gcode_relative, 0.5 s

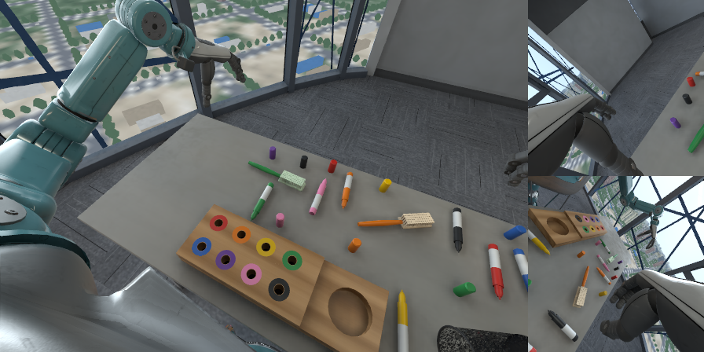R 616 -217 216, 25 3 -97, -11 99 0, 33, tips 15 23 124, 21 71 126, 4 71 125. L 559 410 220, 14 -3 -99, -98 17 -14, 96, tips 15 12 123, 21 -106 124, 4 -106 125. Base. Head 32 51. Camera 161 41 537, 53 34 -77, 54 -84 0

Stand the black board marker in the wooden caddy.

T1 G91 G1 X0.5 Y-0.6 Z-102.9 A0.0 B0.0 C0.0 S33.1
